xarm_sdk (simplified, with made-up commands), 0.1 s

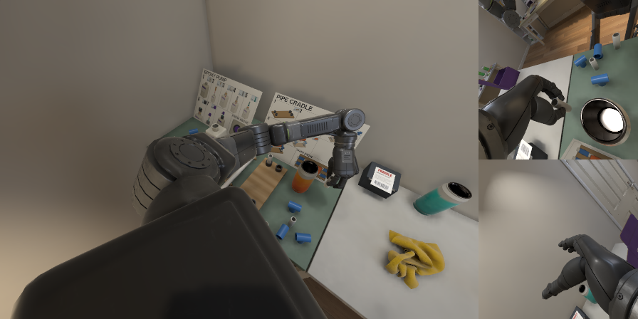R 480 -200 600, 66 75 0, 74 -66 15, 96, tips 15 -12 123, 21 106 124, 4 106 125, -13 107 122, -28 104 102. L 487 200 160, 7 -1 -100, 50 87 3, 13, tips 15 -34 124, 24 -61 125, 6 -63 125, -10 -41 57, -22 -41 52. Base. Head 61 51. Camera 29 67 694, 30 55 -78, 88 -48 0
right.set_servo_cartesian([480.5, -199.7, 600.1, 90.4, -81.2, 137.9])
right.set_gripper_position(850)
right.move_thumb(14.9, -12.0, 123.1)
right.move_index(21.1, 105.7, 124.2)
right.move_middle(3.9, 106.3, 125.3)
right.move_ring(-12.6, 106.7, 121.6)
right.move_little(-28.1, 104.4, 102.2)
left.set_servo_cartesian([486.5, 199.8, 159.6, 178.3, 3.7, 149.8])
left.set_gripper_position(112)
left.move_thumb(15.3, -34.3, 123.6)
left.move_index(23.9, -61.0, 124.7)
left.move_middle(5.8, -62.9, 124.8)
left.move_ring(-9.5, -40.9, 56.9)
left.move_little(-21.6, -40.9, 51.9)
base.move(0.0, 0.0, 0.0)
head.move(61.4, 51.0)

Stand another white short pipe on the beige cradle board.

right.set_servo_cartesian([480.4, -199.9, 600.0, 90.5, -81.1, 137.8])
left.set_servo_cartesian([481.2, 215.7, 212.7, 175.2, 10.1, 151.5])
left.set_gripper_position(4)
left.move_thumb(17.3, -54.3, 116.6)
left.move_index(21.9, -51.0, 121.7)
left.move_middle(5.8, -51.9, 120.8)
left.move_ring(-10.5, -41.8, 56.2)
left.move_little(-21.6, -41.9, 50.9)
